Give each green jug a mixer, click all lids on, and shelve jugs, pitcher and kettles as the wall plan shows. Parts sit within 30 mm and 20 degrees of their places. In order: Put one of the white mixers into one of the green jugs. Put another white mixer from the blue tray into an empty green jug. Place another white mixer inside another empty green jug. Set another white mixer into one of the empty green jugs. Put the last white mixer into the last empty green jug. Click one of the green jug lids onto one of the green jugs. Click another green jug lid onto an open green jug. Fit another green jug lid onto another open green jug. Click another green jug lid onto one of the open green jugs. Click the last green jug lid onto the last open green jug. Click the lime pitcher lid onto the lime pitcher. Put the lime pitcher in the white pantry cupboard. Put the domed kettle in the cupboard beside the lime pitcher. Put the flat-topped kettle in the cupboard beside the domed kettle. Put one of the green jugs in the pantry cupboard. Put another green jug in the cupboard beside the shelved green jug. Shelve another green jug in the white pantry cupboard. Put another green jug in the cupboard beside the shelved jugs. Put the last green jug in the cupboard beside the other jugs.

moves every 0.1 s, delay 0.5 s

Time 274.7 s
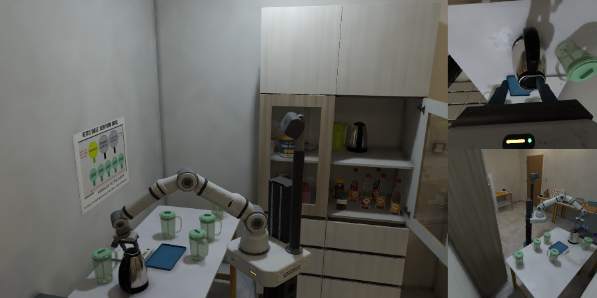C516 R376751672509592537402501522060e451653662

hold
R501505503
R501512505
R502521509500501500500
R502528511
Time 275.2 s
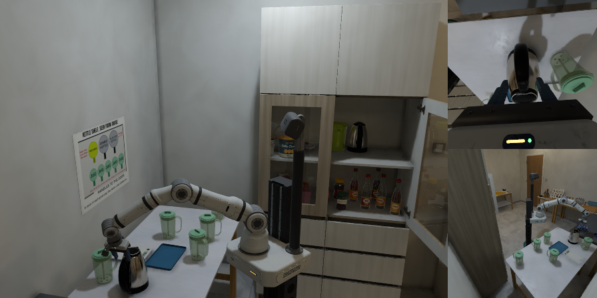C516 R367758664509593536403500524060e445663658

R503532512500501500500
R503531512
R503525510
R501517507
R501508503500501500500
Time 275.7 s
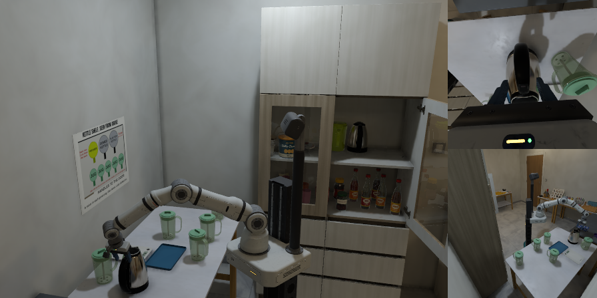C516 R368761666509593536403500524060e444664659

hold
hold
R500500500500500500460
R500500500500500500460
R500500500500500500460
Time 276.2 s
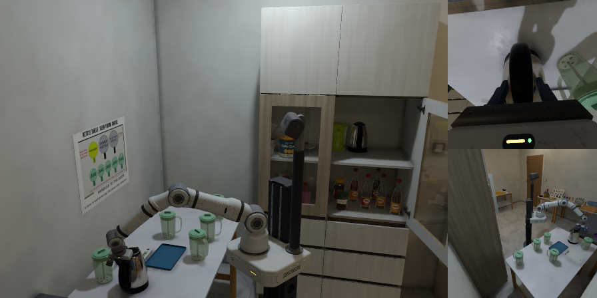C516 R369776672510593536403500526060e441670661

R501500501500500500460
R501500501500500500460
hold
hold
hold
